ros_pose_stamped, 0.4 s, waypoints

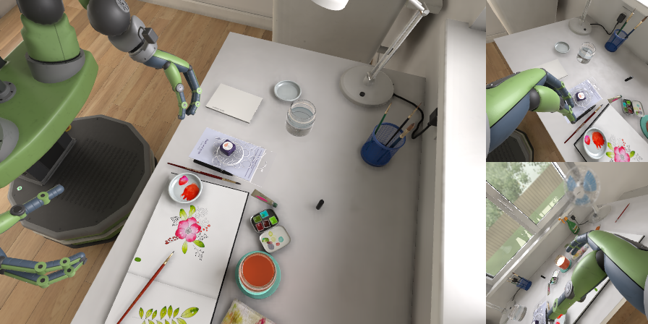R 563 -322 229, 64 71 -31, 73 -68 -4, 118, tips 15 -28 141, 23 110 144, 6 110 144. L 621 20 155, 38 -52 -76, -39 -84 38, 13, tips 15 -28 147, 23 -56 143, 6 -56 144. Camera 900 -380 741, -15 46 -87, 95 32 1
right_pose: {position: {x: 0.5627, y: -0.3217, z: 0.2293}, orientation: {x: -0.747, y: -0.310, z: -0.532, w: 0.251}}
right_gripper: {position: 0.1181}
right_thumb: {thumb_x: 0.0151, thumb_y: -0.0277, thumb_z: 0.1408}
right_index: {index_x: 0.0232, index_y: 0.1102, index_z: 0.1438}
right_middle: {middle_x: 0.0062, middle_y: 0.1104, middle_z: 0.1438}
left_pose: {position: {x: 0.6208, y: 0.0198, z: 0.1554}, orientation: {x: 0.928, y: -0.147, z: 0.243, w: 0.243}}
left_gripper: {position: 0.0132}
left_thumb: {thumb_x: 0.0151, thumb_y: -0.0275, thumb_z: 0.1466}
left_index: {index_x: 0.0229, index_y: -0.0556, index_z: 0.1432}
left_middle: {middle_x: 0.0060, middle_y: -0.0558, middle_z: 0.1439}

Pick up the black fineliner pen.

right_pose: {position: {x: 0.5628, y: -0.3222, z: 0.2293}, orientation: {x: -0.746, y: -0.311, z: -0.532, w: 0.251}}
left_pose: {position: {x: 0.6278, y: -0.0214, z: 0.1251}, orientation: {x: 0.966, y: -0.040, z: 0.226, w: 0.117}}
left_gripper: {position: 0.0149}
left_thumb: {thumb_x: 0.0151, thumb_y: -0.0264, thumb_z: 0.1465}
left_index: {index_x: 0.0229, index_y: -0.0565, index_z: 0.1434}
left_middle: {middle_x: 0.0060, middle_y: -0.0562, middle_z: 0.1442}
